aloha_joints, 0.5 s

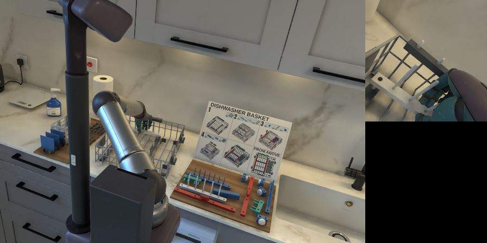R joints -54 67 -47 69 58 19 -13, 701 324 54, 14 1 -99, 98 17 15, 13, tips 15 31 124, 20 59 125, 5 59 125, -13 58 122, -28 55 109. Torso joints 786. Base. Camera -632 -269 900, 85 23 -47, 33 -94 13
[-0.944, 1.162, -0.817, 1.205, 1.017, 0.324, -0.234, 0.14, 0.015, 0.031, 0.124, 0.020, 0.059, 0.125, 0.005, 0.059, 0.125, -0.013, 0.058, 0.122, -0.028, 0.055, 0.109, 0.786, 0.000, 0.000, 0.000]

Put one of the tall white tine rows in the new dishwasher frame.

[-0.942, 1.184, -0.822, 1.189, 1.012, 0.334, -0.219, 0.00, 0.015, 0.049, 0.118, 0.020, 0.047, 0.121, 0.004, 0.056, 0.123, -0.013, 0.055, 0.121, -0.028, 0.055, 0.109, 0.786, 0.000, 0.000, 0.000]
